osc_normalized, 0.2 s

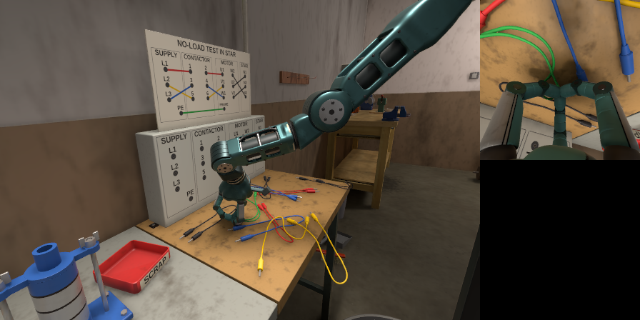R 532 174 10, 17 0 -98, 2 100 0, 0, tips 0 -7 135, 7 4 136, -8 5 136. Base. Camera 147 667 381, 55 -79 -27, -82 -57 -4

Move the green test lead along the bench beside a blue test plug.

[0.000, 0.000, 0.000, 0.000, 0.000, 0.000, 0.51, 0.000, -0.115, 0.024, 0.106, 0.061, 0.030, -0.109, 0.061, 0.030, 0.000, 0.000, 0.000]
